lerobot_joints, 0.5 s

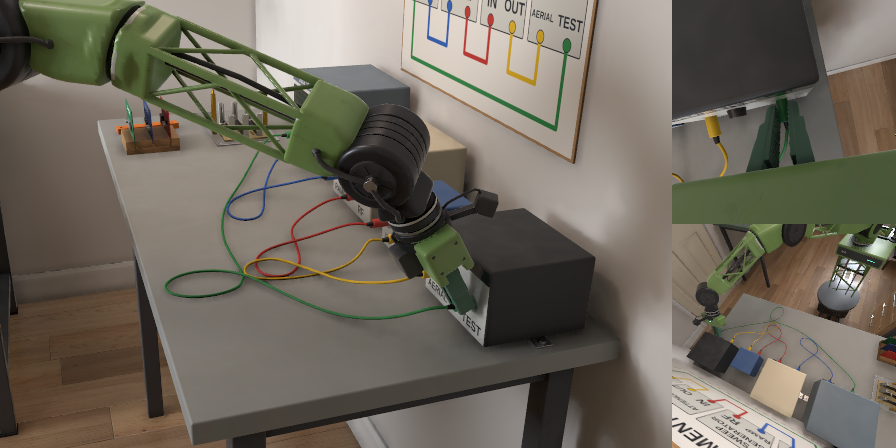R joints 18 70 40 20 46 -42, 1235 -312 842, 48 11 -87, 23 -97 0, 12. Torso joints 595. Base. Camera 969 -1177 1344, 11 91 -40, 99 -11 2
{"j1.pos": 17.7, "j2.pos": 70.1, "j3.pos": 39.8, "j4.pos": 20.4, "j5.pos": 46.3, "j6.pos": -42.0, "grip.pos": 12, "t1.pos": 594.5, "forward.pos": 0.0, "left.pos": 0.0, "turn_left.pos": 0.0}

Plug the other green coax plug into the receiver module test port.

{"j1.pos": 17.7, "j2.pos": 69.4, "j3.pos": 41.0, "j4.pos": 20.5, "j5.pos": 45.8, "j6.pos": -42.2, "grip.pos": 25, "t1.pos": 594.6, "forward.pos": -0.1, "left.pos": 0.0, "turn_left.pos": 0.0}
